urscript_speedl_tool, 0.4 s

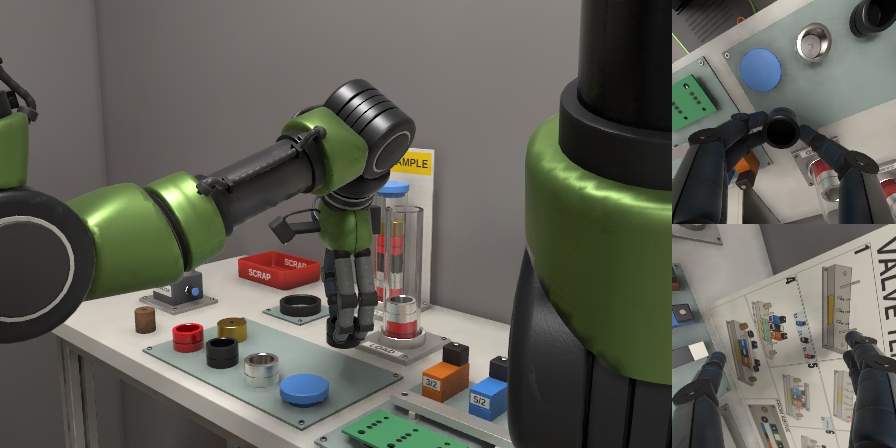R 283 162 646, 34 69 64, 63 -67 39, 126, tips 0 -75 146, 12 74 147, -12 74 147. L 9 261 720, 0 100 0, -29 0 96, 30, tips 0 23 144, 12 -25 146, -12 -25 146. Camera 335, 0 20 98, 100 0 0

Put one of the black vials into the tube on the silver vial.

speedl(in_tool([0.000, 0.000, 0.000, 0.00, 0.00, 0.00]), a=5) # right
rq_move(0) # right
set_thumb([0.000, 0.000, 0.000]) # right
set_index([0.000, 0.000, 0.000]) # right
set_middle([0.000, 0.000, 0.000]) # right
speedl(in_tool([-0.076, 0.061, -0.210, -0.01, 0.01, 0.05]), a=5) # left
rq_move(223) # left
set_thumb([0.000, 0.000, 0.000]) # left
set_index([0.000, 0.000, 0.000]) # left
set_middle([0.000, 0.000, 0.000]) # left
